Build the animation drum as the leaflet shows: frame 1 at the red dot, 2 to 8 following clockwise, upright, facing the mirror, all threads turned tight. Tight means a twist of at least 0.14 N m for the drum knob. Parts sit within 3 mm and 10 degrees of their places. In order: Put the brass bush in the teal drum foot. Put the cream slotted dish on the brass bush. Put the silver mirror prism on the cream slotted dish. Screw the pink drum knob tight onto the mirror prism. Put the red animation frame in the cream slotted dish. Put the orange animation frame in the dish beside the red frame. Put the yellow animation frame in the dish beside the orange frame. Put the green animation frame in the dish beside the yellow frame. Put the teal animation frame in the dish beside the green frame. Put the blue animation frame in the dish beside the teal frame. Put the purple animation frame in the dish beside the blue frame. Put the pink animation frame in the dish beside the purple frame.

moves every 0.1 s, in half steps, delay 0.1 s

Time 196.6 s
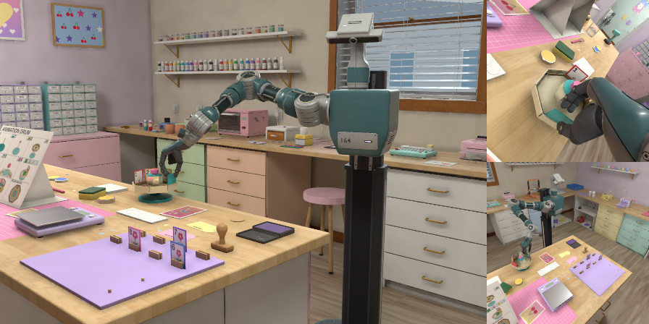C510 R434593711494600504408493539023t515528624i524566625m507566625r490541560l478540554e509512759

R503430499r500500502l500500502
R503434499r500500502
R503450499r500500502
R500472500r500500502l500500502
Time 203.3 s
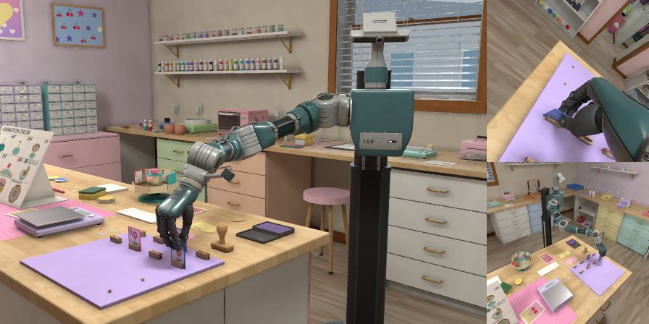C510 R462604539500600500432500427000t515538625i524553626m507552626r490541566l479539560e502555638

R504424502t502515494i498496497m499493496
R504396502i499495498r500500497
R499384517500506500500i499494498r500500497l501501498
R492390545500514500500t501512496i499493498l501501498
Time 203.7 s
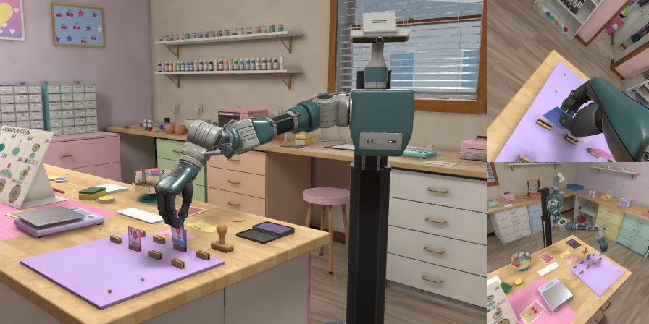C510 R462587539500600500432500427000t515540624i523554625m506552625r490541563l479539557e500550638

R483418580503526499500r500500497l501501498e468470551
R476458610504540500500r500500497l500500498e462480573
R473486626504548500500
R470500632504548500500r500501497l500500498
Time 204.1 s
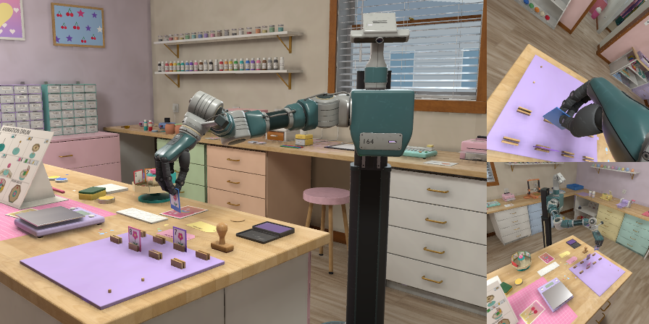C510 R458573553500600501420500440000t515540624i523553625m506552625r490541560l479540554e494544648

R469500633506548501500
R469500633506548501500
R472500632504548500500r499501498l500501499
R471500634504548500500
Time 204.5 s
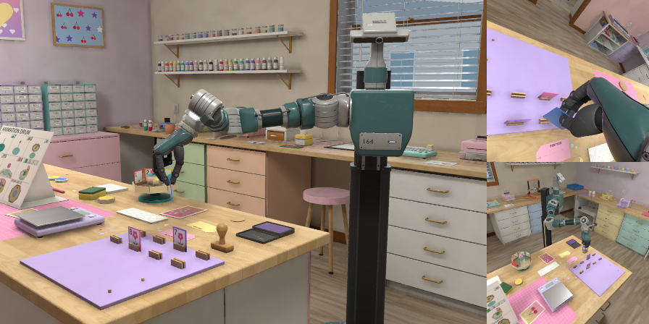C510 R451573581500600504405501470000t515540624i523553625m506552625r490541557l479540552e488542668

R469500633506550501500
R469500633507550499500
R469502633505548498500
R469500633504548500500
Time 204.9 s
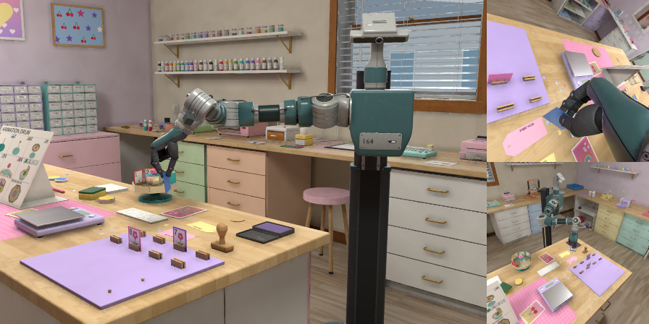C510 R444573611502600507400501509000t515540624i523553625m506552625r490542556l478541552e487536685

R469500633506548501500
R470498632506548501500
R470498632504548500500e515466558
R470498632504548500500e517474554
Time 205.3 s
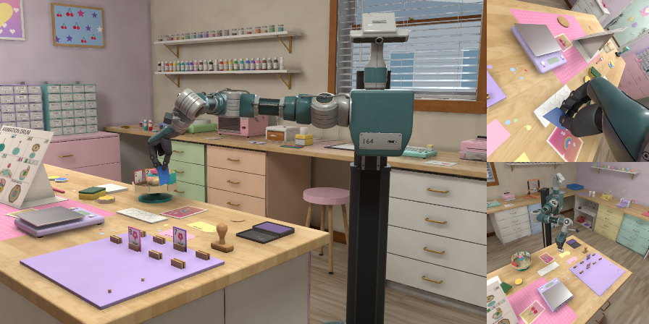C510 R438573635504600509408500538000t515540624i523553625m506552625r490542556l478541552e489528700

R470498632504548500500e518476548
R469498633506548501500e518472541
R469498633506548501500t500512496r500501499l500501499
R468498631504548502500
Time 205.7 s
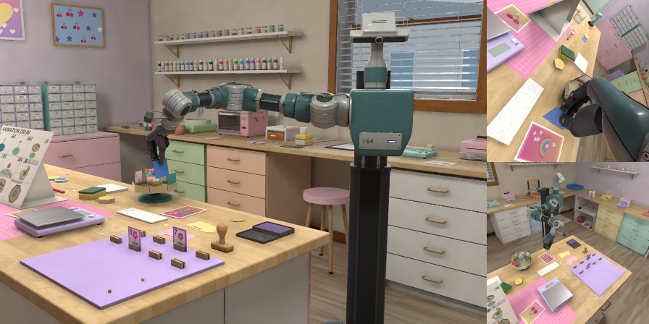C510 R430573666507599511429498570000t515540624i523553625m506552625r490542556l478541552e493521711

R470498627504546502500
R472498622504544502500
R477498602504538500500
R484498578504528500500
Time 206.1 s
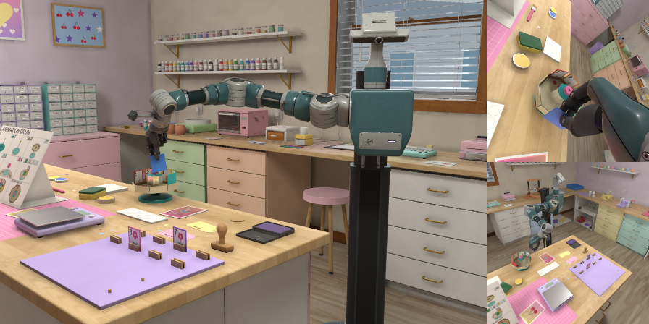C510 R424573689510599510452496588000t515540624i523553625m506552625r490543555l478542551e496517717

R492500547504518502500
R497498521
hold
R503498499
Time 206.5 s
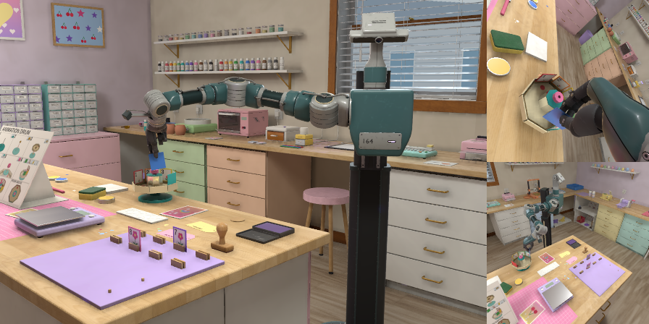C510 R421573700511599510466494594000t515540624i523553625m506552625r490543555l478542551e496517717

hold
R502508501
R502522501500498500500
R502538501501496498500
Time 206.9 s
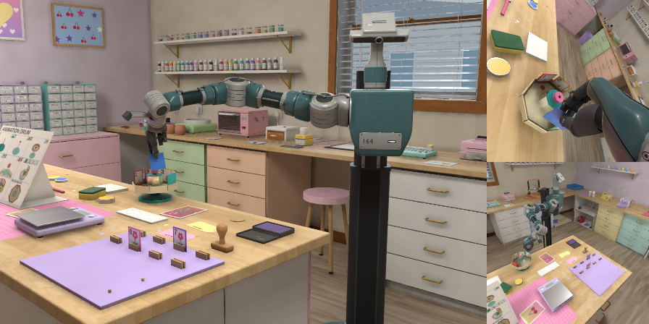C510 R421574701511599511466494594000t515540624i523553625m506552625r490543555l478542551e496517717

R501548503503494499500
R501548503502494501500
R503540503502494501500
R504532502500496500500
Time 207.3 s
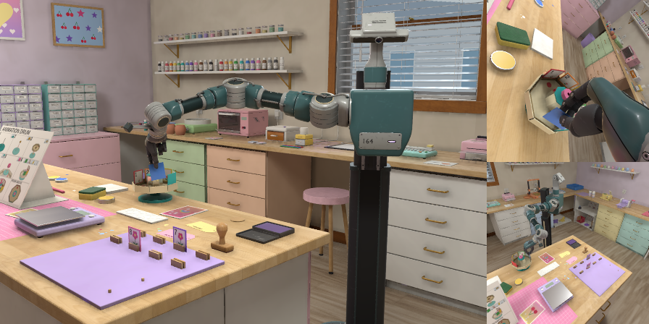C510 R421584701511599512462493592000t515540624i523553625m506552625r490543555l478542551e496518716

R502524501
R501520498
R503518497
R504516495
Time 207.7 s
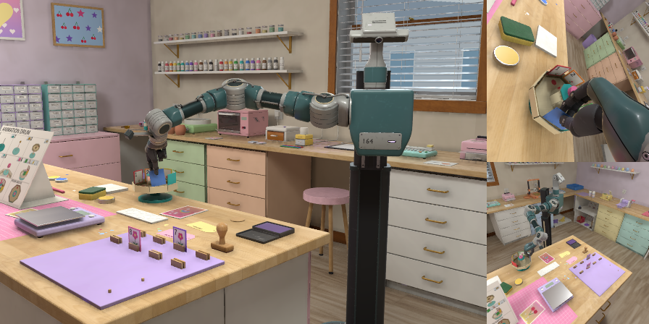C510 R421589701511599512461493592000t515540624i523553625m506552625r490543555l478542551e495519716

R503512497
R502510501
R500504500500502500500
R498500499500504500500
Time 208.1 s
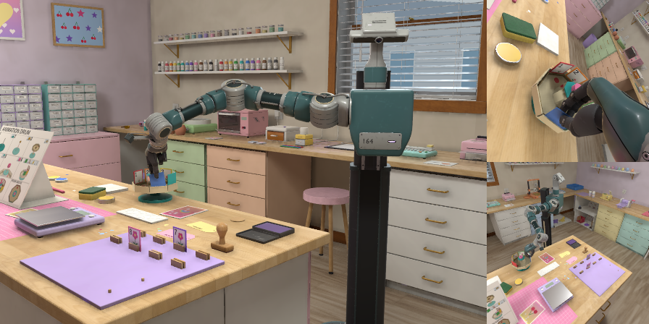C510 R421592701511599512461493592000t515540624i523553625m506552625r490543555l478542551e495520715

R496500498500506500500
R498500499499504502500
R503500499498502508500
R508502502497500512500
